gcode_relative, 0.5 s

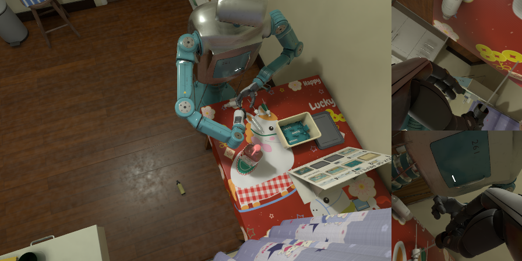R 437 -40 847, -22 58 -78, -87 25 43, 5, tips 15 36 124, 22 55 126, 4 55 125. L 377 8 830, 87 -50 0, 45 78 43, 42, tips 15 -18 124, 21 -75 125, 4 -75 125. Base. Camera 879 -511 2061, -34 15 -93, 34 94 3

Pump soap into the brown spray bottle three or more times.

T1 G91 G1 X-14.6 Y-2.2 Z14.9 A0.0 B0.0 C0.0 S0.0
T2 G91 G1 X0.0 Y0.0 Z0.0 A0.0 B0.0 C0.0 S42.8
